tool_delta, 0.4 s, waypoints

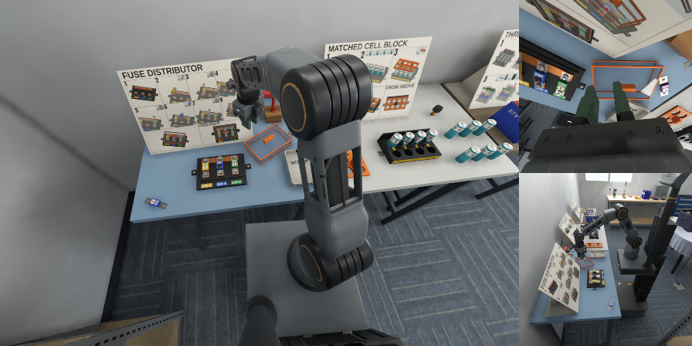R -35 516 510, 1 100 0, 65 0 76, 26. Base. Head -4 60. Camera 649, 0 87 50, 100 0 0

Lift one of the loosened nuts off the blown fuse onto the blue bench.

R517409537500499554500 B500500500 E501500
